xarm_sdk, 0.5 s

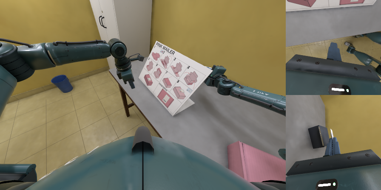R 643 -412 998, 98 -9 -15, 14 -9 99, 0. L 496 56 985, 4 -21 -98, -98 -22 0, 0. Base. Head 0 48. Camera 108 0 1341, 67 0 -74, 0 -100 0
right.set_servo_cartesian([642.8, -412.3, 997.7, 98.7, -4.1, 84.3])
right.set_gripper_position(2)
left.set_servo_cartesian([496.4, 56.4, 984.6, 179.8, -12.2, -77.4])
left.set_gripper_position(0)
base.move(0.0, 0.0, 0.0)
head.move(0.0, 47.9)

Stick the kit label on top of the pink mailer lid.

right.set_servo_cartesian([642.6, -412.0, 998.2, 98.7, -4.1, 84.4])
right.set_gripper_position(0)
left.set_servo_cartesian([496.5, 56.3, 984.7, 179.8, -12.2, -77.4])
